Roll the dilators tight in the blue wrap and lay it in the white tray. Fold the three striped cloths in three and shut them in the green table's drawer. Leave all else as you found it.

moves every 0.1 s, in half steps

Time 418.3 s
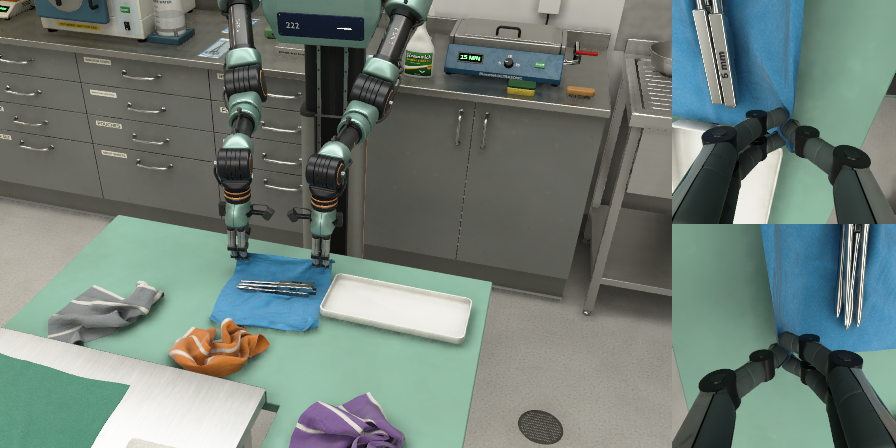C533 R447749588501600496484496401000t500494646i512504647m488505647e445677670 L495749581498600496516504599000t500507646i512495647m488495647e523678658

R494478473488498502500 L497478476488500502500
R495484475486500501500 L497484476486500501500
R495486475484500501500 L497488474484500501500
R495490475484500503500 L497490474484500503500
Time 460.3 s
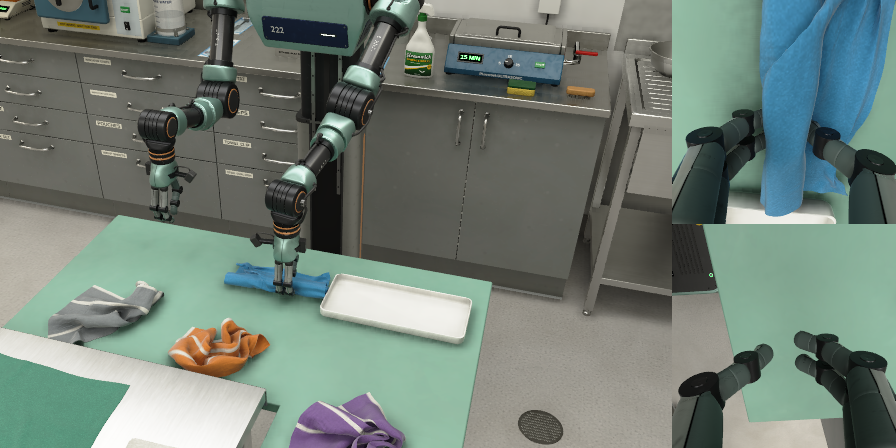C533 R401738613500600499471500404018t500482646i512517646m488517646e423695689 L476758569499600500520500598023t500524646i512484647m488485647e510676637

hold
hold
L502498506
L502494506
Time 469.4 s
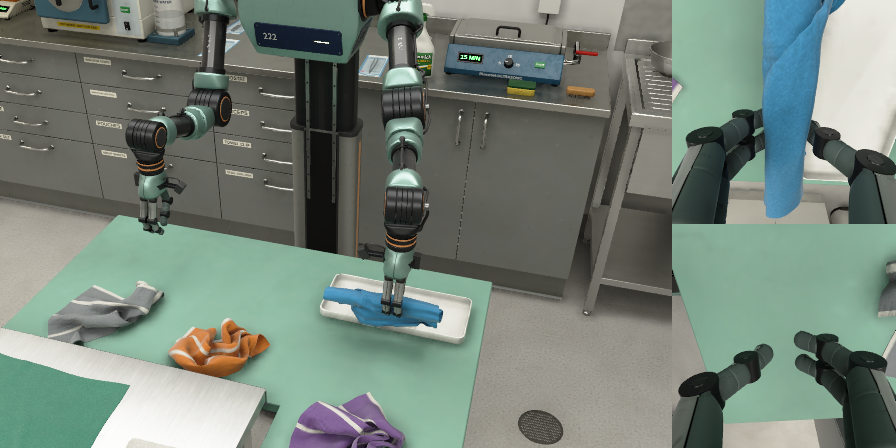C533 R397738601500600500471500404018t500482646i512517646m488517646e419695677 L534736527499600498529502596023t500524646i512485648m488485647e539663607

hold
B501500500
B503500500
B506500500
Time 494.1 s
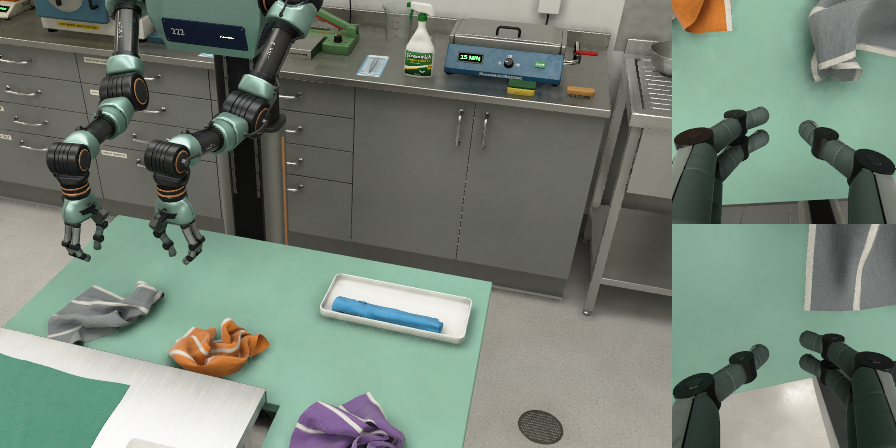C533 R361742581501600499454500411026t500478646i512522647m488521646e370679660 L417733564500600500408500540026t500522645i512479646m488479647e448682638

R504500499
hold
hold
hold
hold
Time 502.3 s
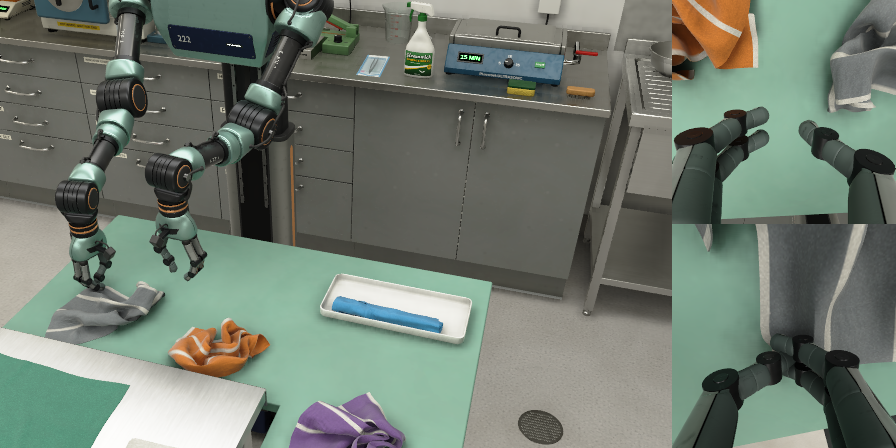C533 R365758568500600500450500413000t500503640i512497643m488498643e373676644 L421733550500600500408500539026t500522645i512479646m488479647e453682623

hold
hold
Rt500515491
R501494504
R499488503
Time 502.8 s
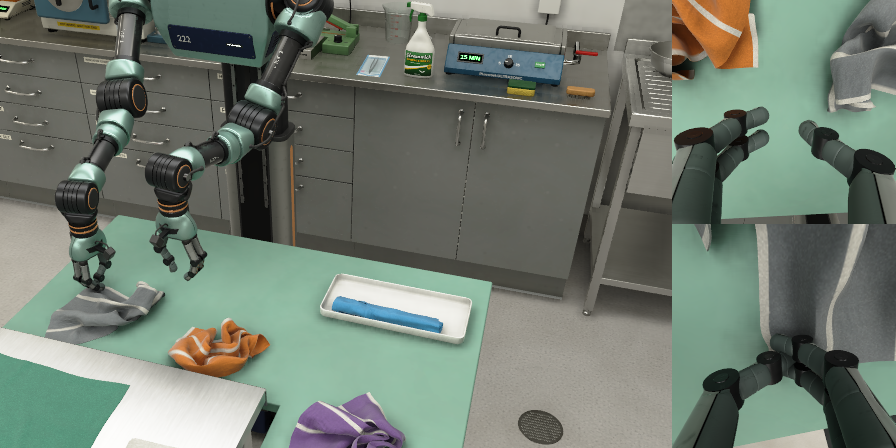C533 R365758568500600500450500413000t500503641i512496644m488498643e373676644 L421733550500600500408500539026t500522645i512479646m488479647e453682623

R497478503t500515490
R498472505i500487492m500487493
R498470507
R496468508
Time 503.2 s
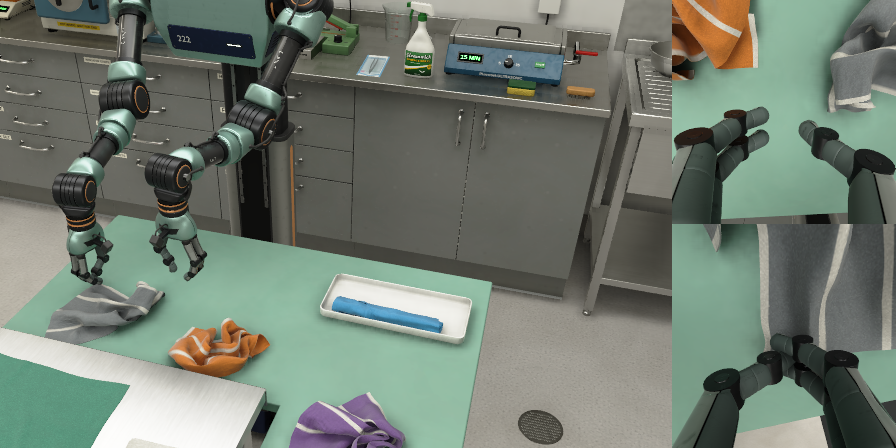C533 R365753568500600500450500413000t500503641i512497644m488498643e374678646 L421733550500600500408500539026t500522645i512479646m488479647e453682623

R495468508t500504498i500497498m500497498
R495472510i500498499m500497499
R497478510t500502500i500499500m500498500
R499484509t500498501i500501501m500501501
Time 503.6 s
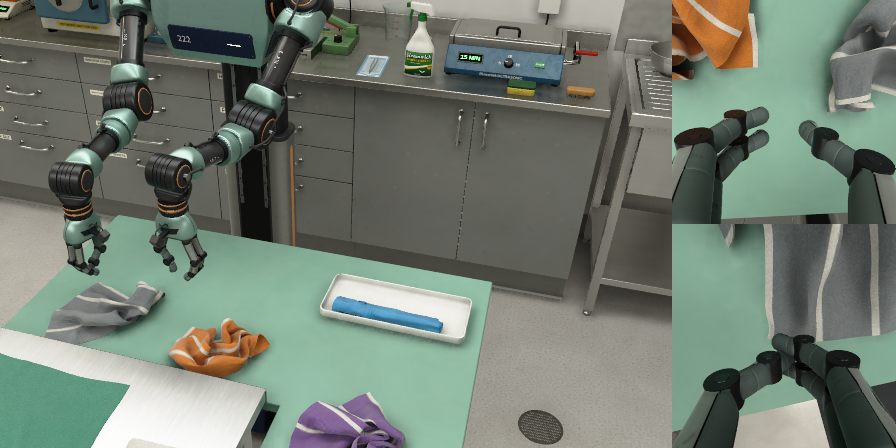C533 R364748570500600500450500413000t500502642i512498644m488499644e376680649 L421733550500600500408500539026t500522645i512479646m488479647e453682623

Rt500494502i500505502m500504502
Rt500492503i500507502m500506502
Ri500506502
Rt500494502m500505502
hold
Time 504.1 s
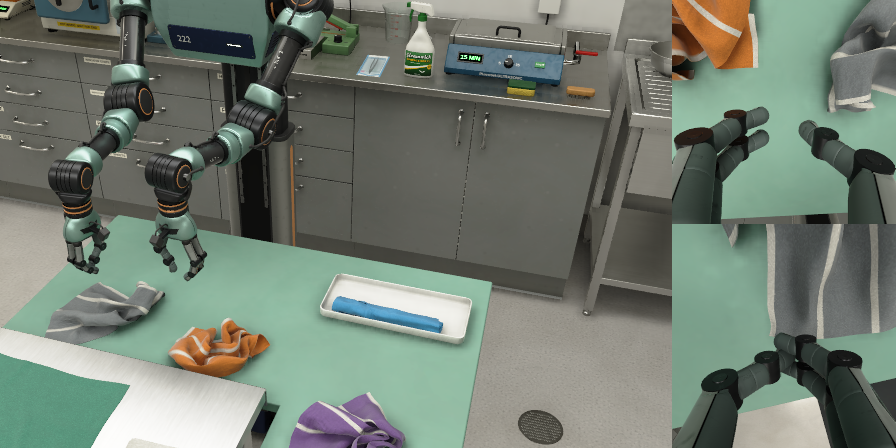C533 R364747570500600500450500413000t500501641i512500645m488500645e376681649 L421733550500600500408500539026t500522645i512479646m488479647e453682623

Rt500493502
hold
Rt500494502
Rt500493502i500507502m500506502
R500500500500502500500t500485503i500515504m500514503
R501500497t500473503i500524504m500520503
R501500497498502501500t500473503i500528504m500526503
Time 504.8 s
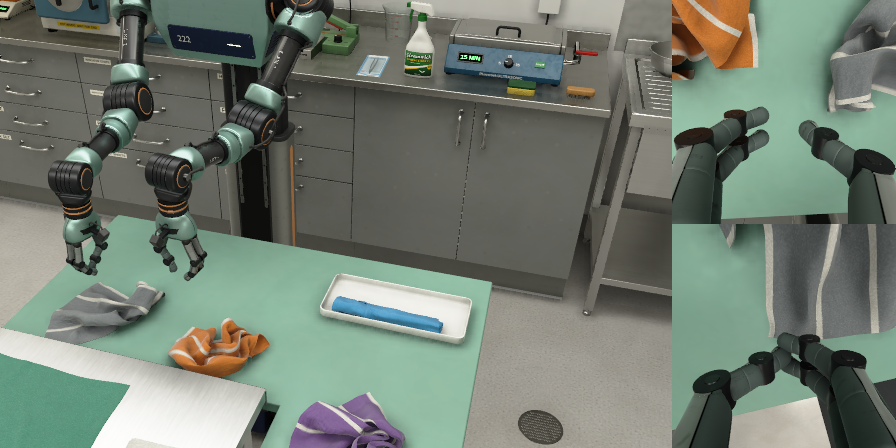C533 R364747570500600500449500414000t500491642i512508647m488508646e375680648 L421733550500600500408500539026t500522645i512479646m488479647e453682623

R501502497498504501500t500477502i500523501m500523501
R502502499t500489501i500512500m500514500
R501500497t500495501i500505499m500507500
R503502497498502501500t500499501m500501500
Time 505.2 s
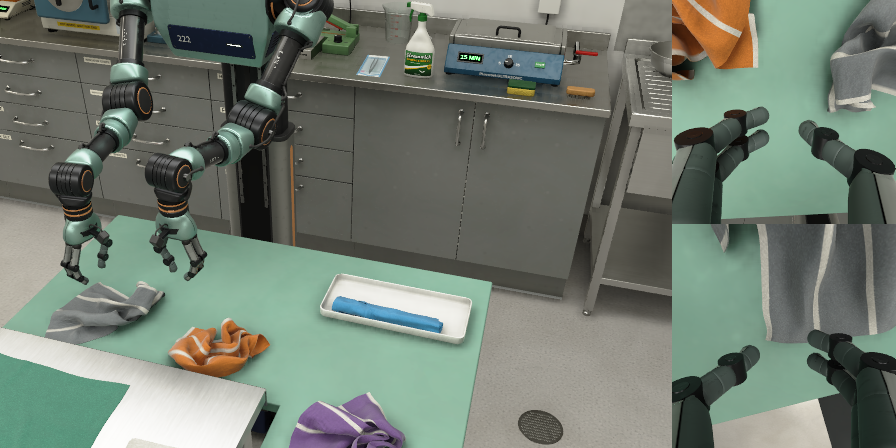C533 R364748569500600499448499415042t500469644i512529648m488529648e375680648 L421733550500600500408500539026t500522645i512479646m488479647e453682623

R501502497498504501500t500501501
R501502497i500499500
R501500497498502501500m500499499
R501500497t500501500
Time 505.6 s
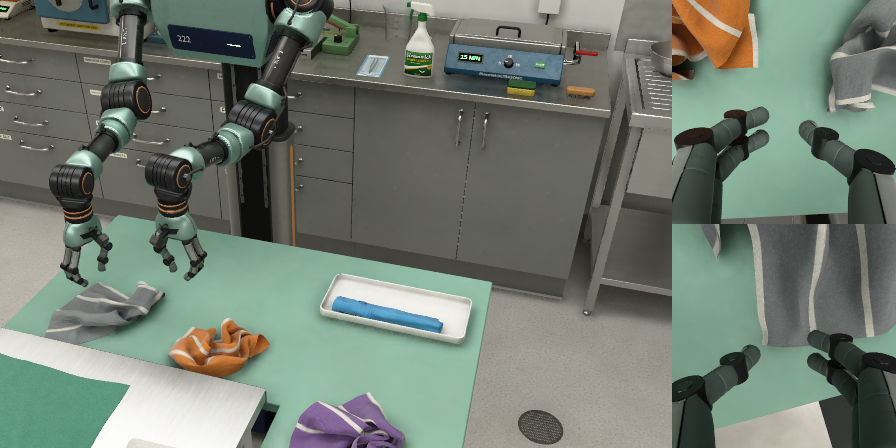C533 R364749567499600498446498416041t500470645i512529647m488529647e375679647 L421733550500600500408500539026t500522645i512479646m488479647e453682623

R504502499500502500500t500501500i500499499
R501500497501504502500m500499500
R501500497t500501500i500499499m500499500
R501500497498502501500
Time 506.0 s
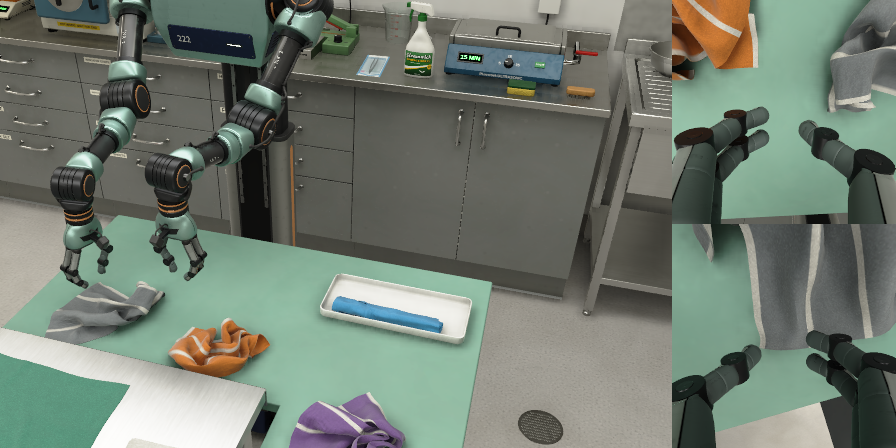C533 R364750566498600499444498417039t500471645i512527647m488528647e375677646 L421733550500600500408500539026t500522645i512479646m488479647e453682623

R502500499
R503500501
hold
hold
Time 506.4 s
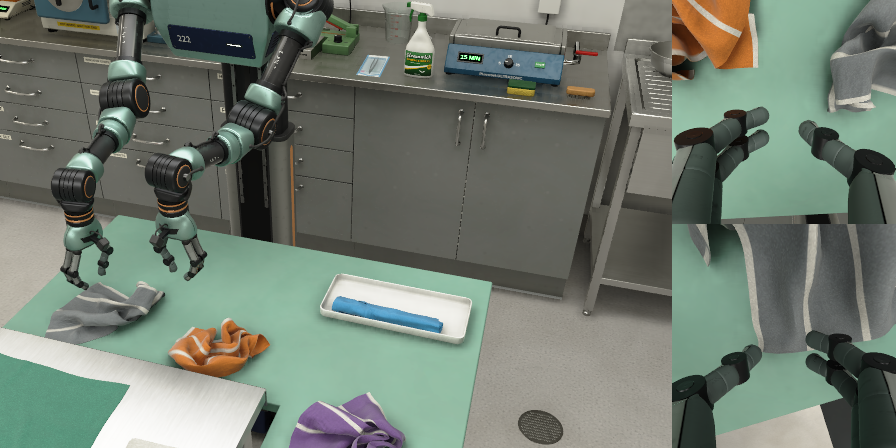C533 R364750566498600498444497417038t500471645i512527646m488527647e375677645 L421733550500600500408500539026t500522645i512479646m488479647e453682623

R500502504
R500506504500502500500
R500512504
R501516504
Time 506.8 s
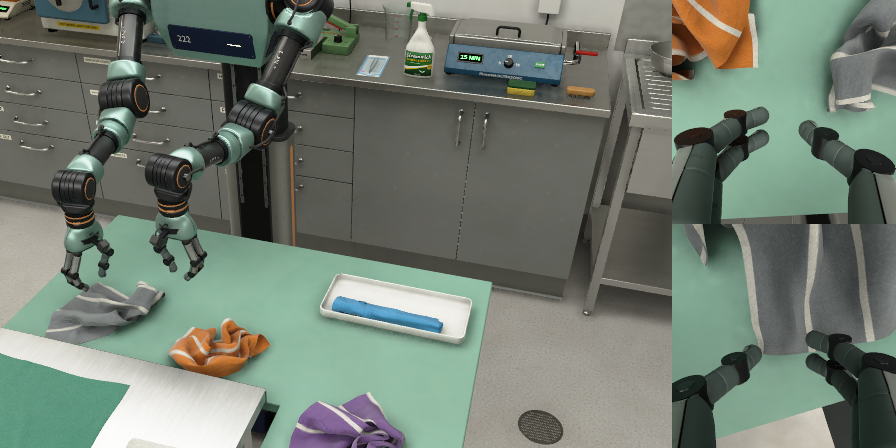C533 R364752566498600498443497418038t500471645i512527646m488527647e374677645 L421733550500600500408500539026t500522645i512479646m488479647e453682623

R501520504
R501518502
R499514503
R500510504
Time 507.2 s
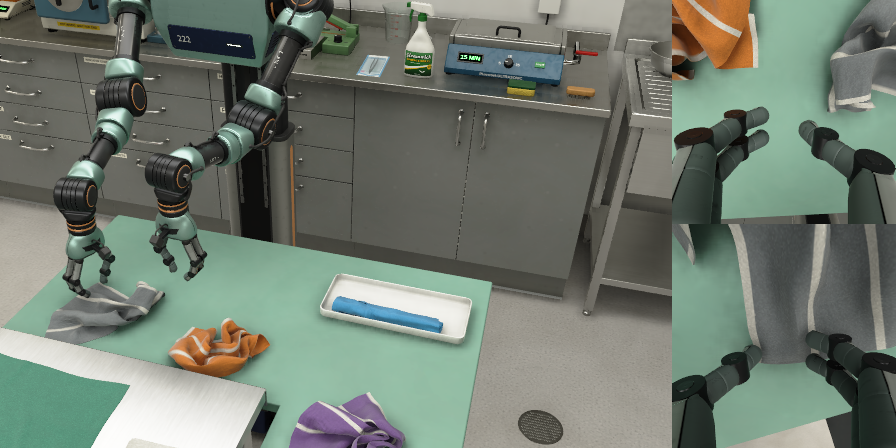C533 R364756566498600498443498418038t500471645i512527646m488527647e373675643 L421733550500600500408500539026t500522645i512479646m488479647e453682623

hold
R501498504
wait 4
R501496504
hold
R502496506
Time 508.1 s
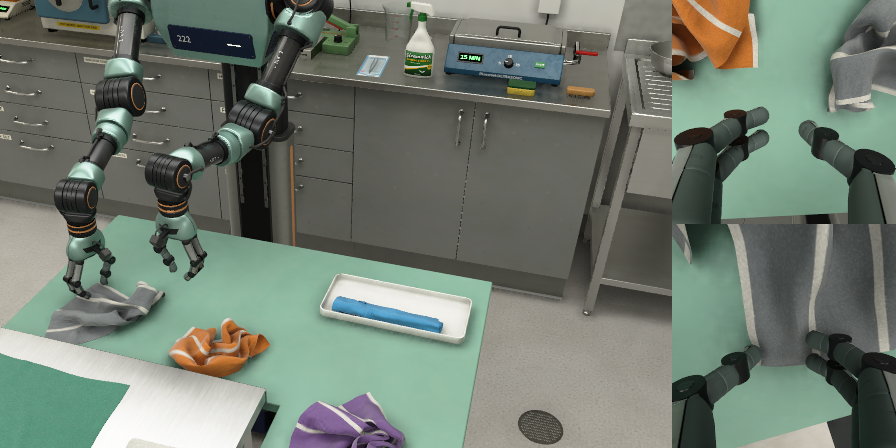C533 R365757566498600498443497418038t500471645i512527646m488527647e373675643 L421733550500600500408500539026t500522645i512479646m488479647e453682623

hold
hold
hold
R499500503
R499504503
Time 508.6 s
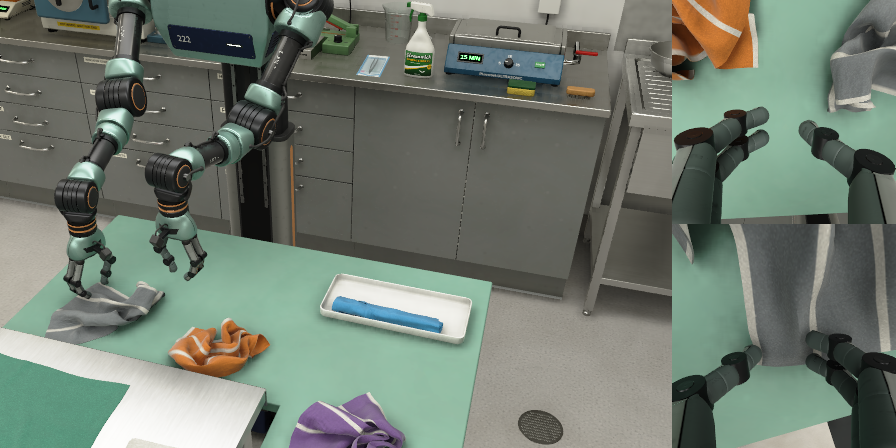C533 R365757566498600498443498418038t500471645i512527646m488527647e373675643 L421733550500600500408500539026t500522645i512479646m488479647e453682623

R500504504
R501504504
R501504504
hold
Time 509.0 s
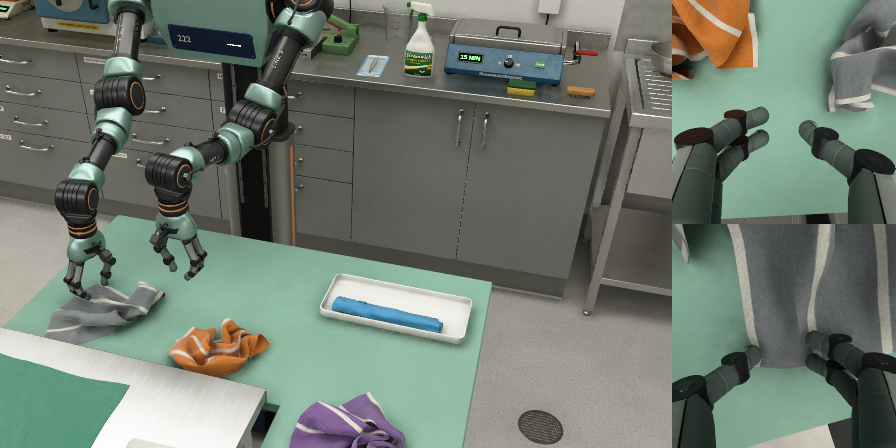C533 R365758566498600498443497418038t500472645i512527646m488527647e373674643 L421733551500600500408500539026t500522645i512479646m488479647e453682623

hold
Rt500501501
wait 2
Rt500505500i500496500m500495500
hold
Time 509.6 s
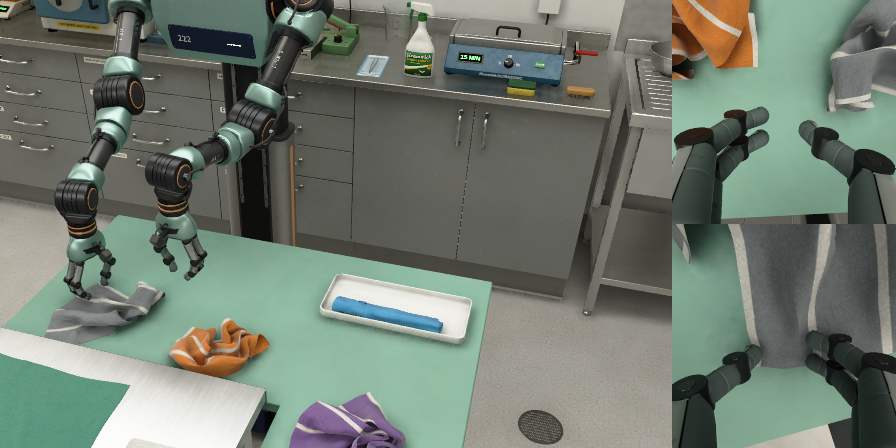C533 R365758566499600498443498418037t500472646i512527646m488526647e373674642 L421733550500600500408500539026t500522645i512479646m488479647e453682623

Rt500505500i500496500m500495500
Rt500505500i500496500m500495500
Rt500505500i500496500m500495500
Rt500505500i500496500m500495500
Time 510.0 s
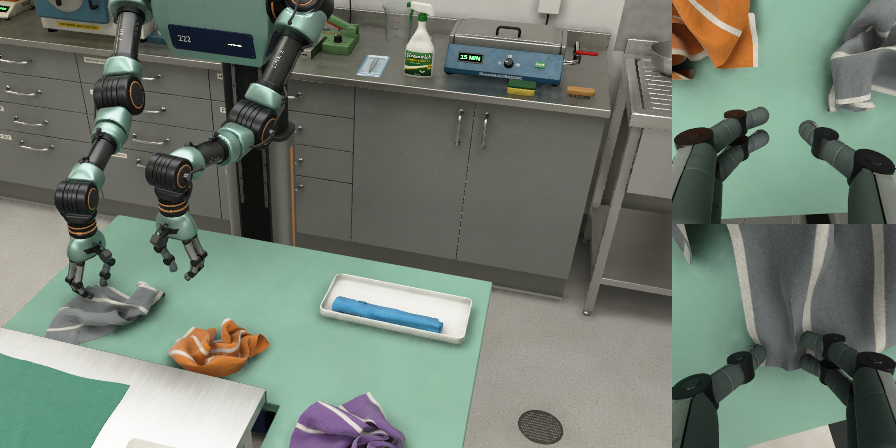C533 R365758566499600498443498418027t500476646i512522646m488520647e373674642 L421733550500600500408500539026t500522645i512479646m488479647e453682623

Rt500505500i500496500m500495500
Rt500505500i500496500m500495500
Rt500505500i500496500m500495500
Rt500505500i500496500m500495500
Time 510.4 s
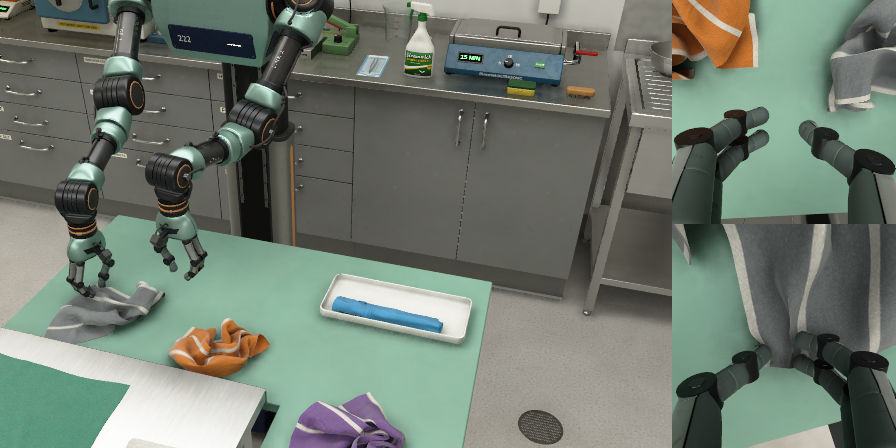C533 R365758566499600498443498418019t500480646i512518646m488516647e373674642 L421733550500600500408500539026t500522645i512479646m488479647e453682623

Rt500505500i500496500m500495500
Rt500505500i500496500m500495500
Rt500505500i500496500m500495500
Rt500505500i500496500m500495500
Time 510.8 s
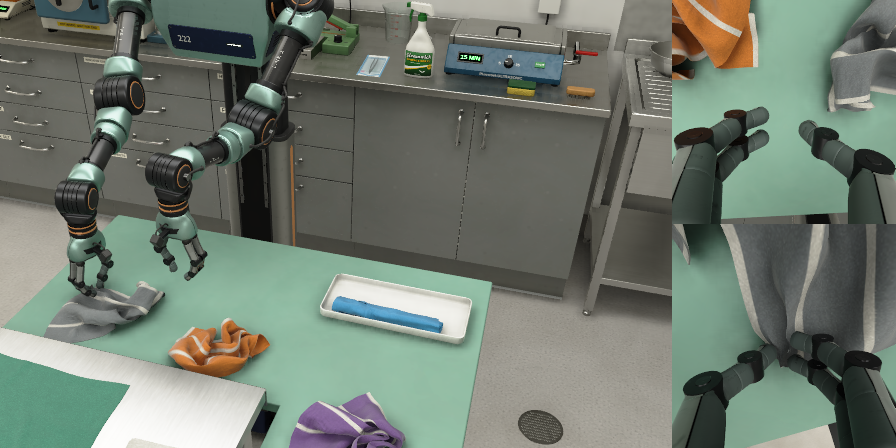C533 R365758566499600498443498418009t500485646i512513646m488510647e373674642 L421733550500600500408500539026t500522645i512479646m488479647e453682623

Rt500505500i500496500m500495500
Rt500505500i500495500m500495500
Rt500505500m500495500
Rt500505500i500495500m500495500
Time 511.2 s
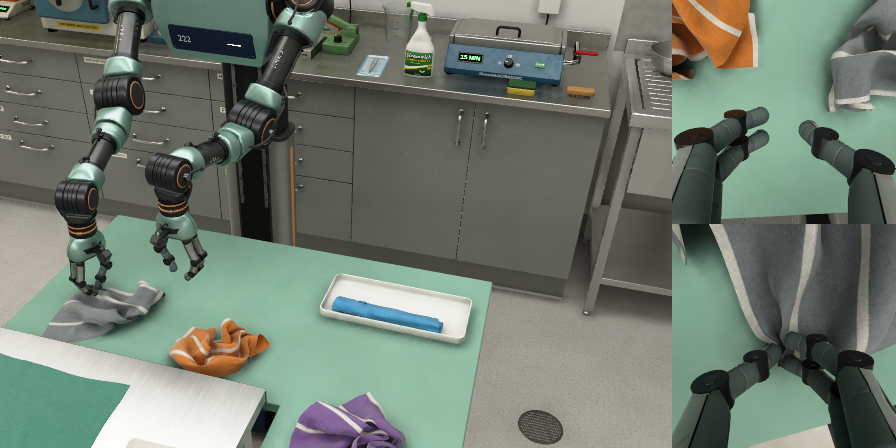C533 R365758566498600498443498418001t500489646i512509647m488505647e373674642 L421733550500600500408500539026t500522645i512479646m488479647e453682623

Rt500506500i500495500m500495500
Rt500502499i500494500m500498499
R500506506i500493499
Rt500508496i500494497m500493497
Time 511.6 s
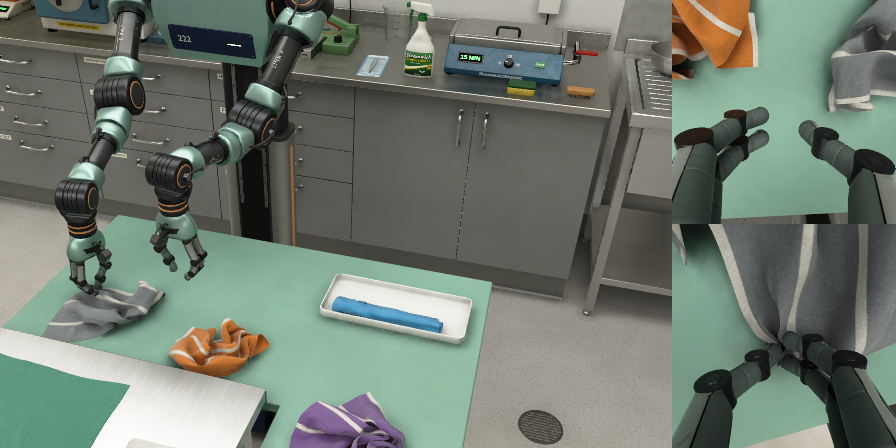C533 R365757566498600498443497418000t500489647i512506648m488505647e373674642 L421733550500600500408500539026t500522645i512479646m488479647e453682623

R500504506t500519492i500488494m500486494
Rt500527485i500482489m500479489
Rt500529483i500479488m500478488
R501504508
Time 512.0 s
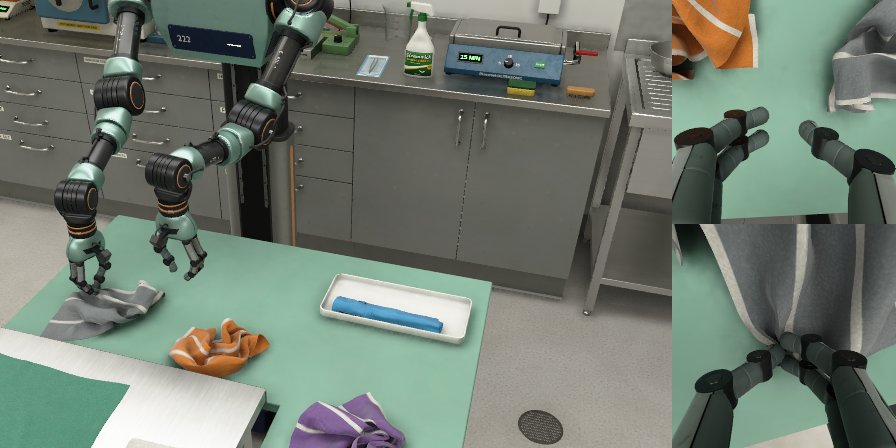C533 R364758565498600498443497418000t500492646i512505646m488504647e373674642 L421733550500600500408500539026t500522645i512479646m488479647e453682623

Rm500478488
R501506508
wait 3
R500504506
hold
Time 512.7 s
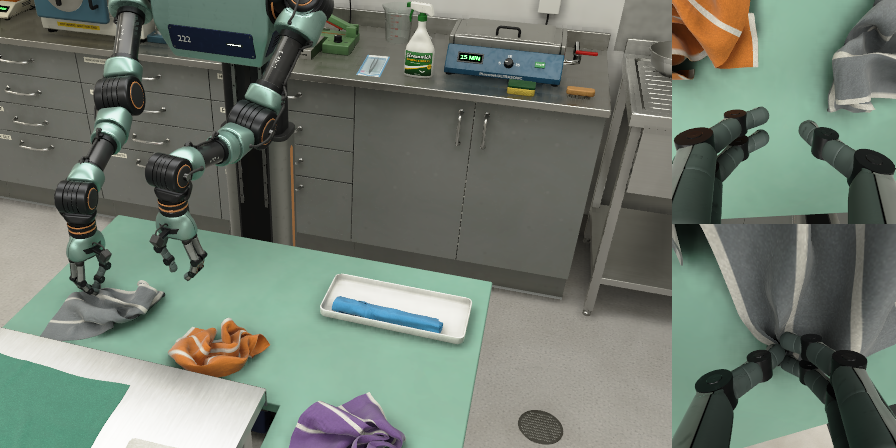C533 R364758565498600498443497418000t500492646i512505646m488504647e373674642 L421733550500600500408500539026t500522645i512479646m488479647e453682623

hold
R501506508
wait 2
R500494506
R501490508
R499476509
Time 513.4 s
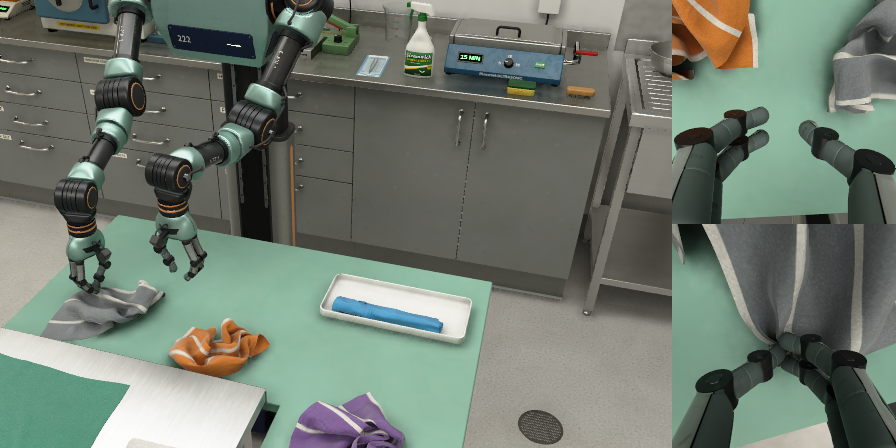C533 R364757566498600498443497418000t500493646i512504646m488504647e373675643 L421733550500600500408500539026t500522645i512479646m488479647e453682623

R499462509500498500500
R499452509499490498500i500483491
R498452511500484496500
R497452510500480496500
